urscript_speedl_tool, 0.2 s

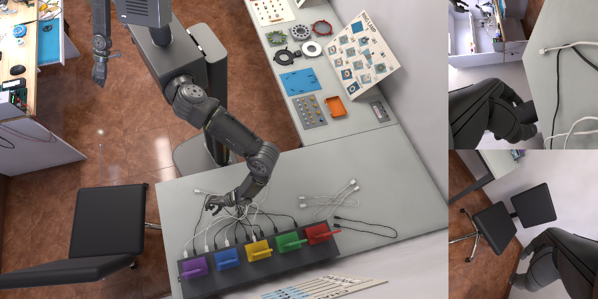R -625 1063 801, -43 90 -4, 9 0 -100, 15, tips 13 20 105, 13 59 105, 6 37 62, -8 34 55, -18 33 50. L -76 1220 186, -44 64 -63, 82 0 -57, 15, tips 13 -20 104, 13 -59 105, 5 -37 62, -8 -33 56, -18 -33 50. Base. Camera 2103, -1 93 38, 100 1 0

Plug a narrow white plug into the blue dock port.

speedl(in_tool([0.000, 0.000, 0.000, 0.00, 0.00, 0.00]), a=5) # right
rq_move(206) # right
set_thumb([0.000, 0.000, 0.000]) # right
set_index([0.000, 0.000, 0.000]) # right
set_middle([0.000, 0.000, 0.000]) # right
set_ring([0.000, 0.000, 0.000]) # right
set_little([0.000, 0.000, 0.000]) # right
speedl(in_tool([0.055, -0.130, -0.014, 0.78, 0.09, 0.70]), a=5) # left
rq_move(207) # left
set_thumb([0.000, 0.000, 0.000]) # left
set_index([0.000, 0.000, 0.000]) # left
set_middle([0.000, 0.000, 0.000]) # left
set_ring([0.000, 0.000, 0.000]) # left
set_little([0.000, 0.000, 0.000]) # left
set_base([0.000, 0.000, 0.00])
